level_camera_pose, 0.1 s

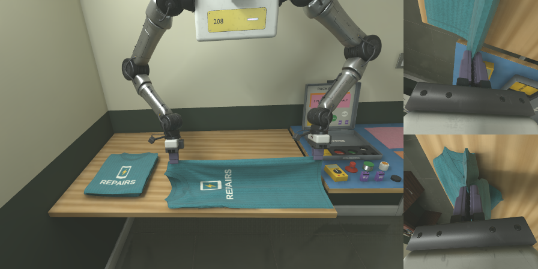R -157 579 880, -1 96 -26, 3 26 96, 4. L 468 580 859, -1 96 -27, 4 27 96, 4. Base. Camera 1497, -3 46 89, 100 6 0
R461645470499596474503526596004 L617645465499596473504527596004 B500500500

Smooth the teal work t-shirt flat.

R461650475499595470503530595006 L617650469499595470503530595006
